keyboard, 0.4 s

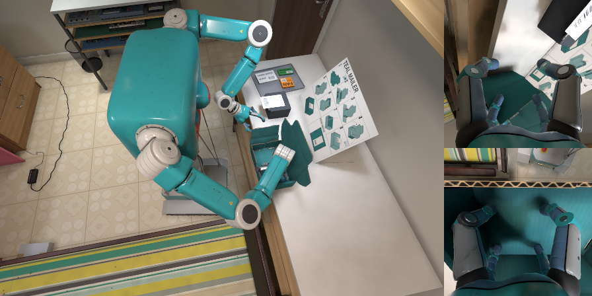R 229 999 374, 0 100 0, 55 -1 83, 92, tips 0 -53 123, 53 0 123, 0 53 123, -54 0 123. L 151 918 609, 73 67 -10, 21 -7 98, 83, tips 0 48 123, 48 0 123, 0 -48 123, -48 0 123. Base. Camera 1014, -1 89 46, 100 1 0

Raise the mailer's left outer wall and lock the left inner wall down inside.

R> middle 0 1 0 ring 1 0 -1 L> d31 r5 s47 k4 e10 j6
